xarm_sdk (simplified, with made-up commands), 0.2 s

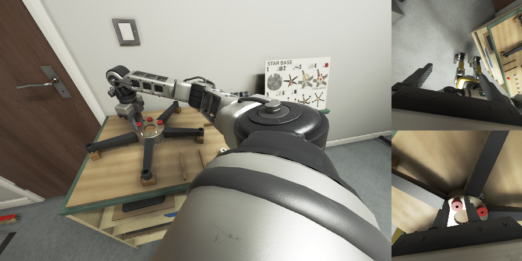R 529 -334 82, 0 0 -100, 30 -95 0, 35. L 295 235 485, 0 0 -100, 0 -100 0, 110. Base. Head -60 42. Camera 82 -72 451, 37 -64 -67, -87 -50 0
right.set_servo_cartesian([529.3, -334.0, 82.3, 179.9, 0.1, 17.3])
right.set_gripper_position(272)
left.set_servo_cartesian([295.1, 234.7, 485.2, 180.0, 0.0, 0.1])
left.set_gripper_position(850)
base.move(0.0, 0.0, 0.0)
head.move(-60.0, 41.9)

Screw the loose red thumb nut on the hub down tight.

right.set_servo_cartesian([529.5, -334.2, 82.7, 179.9, 0.1, 46.8])
left.set_servo_cartesian([295.1, 234.6, 485.2, 180.0, 0.0, 0.1])
head.move(-59.9, 41.9)
